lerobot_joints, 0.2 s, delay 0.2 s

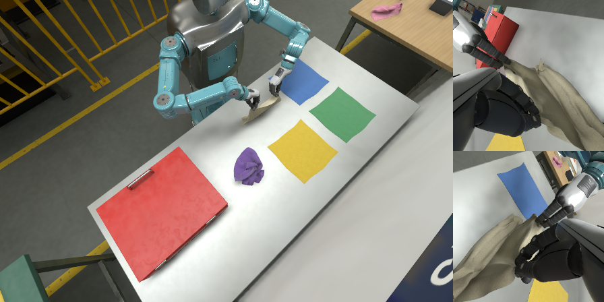R joints 99 43 -81 113 90 -58 -26, 501 -73 138, 28 -1 -96, 0 100 -1, 0, tips 19 47 124, 26 57 125, 6 43 123. L joints 71 38 -50 113 78 -77 -32, 502 92 119, 28 1 -96, 0 100 0, 0, tips 16 -45 124, 21 -59 125, 5 -51 125. Torso joints 211. Base. Camera 924 -526 1039, -33 21 -92, 61 79 -4
{"right_j1.pos": 98.7, "right_j2.pos": 42.7, "right_j3.pos": -81.0, "right_j4.pos": 112.6, "right_j5.pos": 89.6, "right_j6.pos": -57.7, "right_j7.pos": -25.7, "right_grip.pos": 0, "right_thumb_x.pos": 19.2, "right_thumb_y.pos": 47.4, "right_thumb_z.pos": 124.3, "right_index_x.pos": 25.9, "right_index_y.pos": 57.2, "right_index_z.pos": 125.3, "right_middle_x.pos": 6.0, "right_middle_y.pos": 43.0, "right_middle_z.pos": 123.1, "left_j1.pos": 71.2, "left_j2.pos": 37.7, "left_j3.pos": -49.7, "left_j4.pos": 113.3, "left_j5.pos": 77.7, "left_j6.pos": -77.1, "left_j7.pos": -31.9, "left_grip.pos": 0, "left_thumb_x.pos": 16.5, "left_thumb_y.pos": -45.4, "left_thumb_z.pos": 123.8, "left_index_x.pos": 21.1, "left_index_y.pos": -58.7, "left_index_z.pos": 124.6, "left_middle_x.pos": 5.0, "left_middle_y.pos": -50.9, "left_middle_z.pos": 125.0, "t1.pos": 210.7, "forward.pos": 0.0, "left.pos": 0.0, "turn_left.pos": 0.0}

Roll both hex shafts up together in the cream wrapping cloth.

{"right_j1.pos": 95.2, "right_j2.pos": 48.5, "right_j3.pos": -83.3, "right_j4.pos": 132.1, "right_j5.pos": 71.4, "right_j6.pos": -55.6, "right_j7.pos": -9.4, "right_grip.pos": 0, "right_thumb_x.pos": 19.0, "right_thumb_y.pos": 76.4, "right_thumb_z.pos": 109.3, "right_index_x.pos": 20.0, "right_index_y.pos": 38.3, "right_index_z.pos": 116.7, "right_middle_x.pos": 5.6, "right_middle_y.pos": 36.8, "right_middle_z.pos": 119.0, "left_j1.pos": 63.9, "left_j2.pos": 44.0, "left_j3.pos": -50.4, "left_j4.pos": 130.5, "left_j5.pos": 67.7, "left_j6.pos": -73.0, "left_j7.pos": -24.6, "left_grip.pos": 0, "left_thumb_x.pos": 18.7, "left_thumb_y.pos": -72.2, "left_thumb_z.pos": 109.6, "left_index_x.pos": 20.0, "left_index_y.pos": -41.8, "left_index_z.pos": 118.0, "left_middle_x.pos": 4.7, "left_middle_y.pos": -40.7, "left_middle_z.pos": 119.8, "t1.pos": 210.6, "forward.pos": -0.1, "left.pos": 0.0, "turn_left.pos": 0.0}
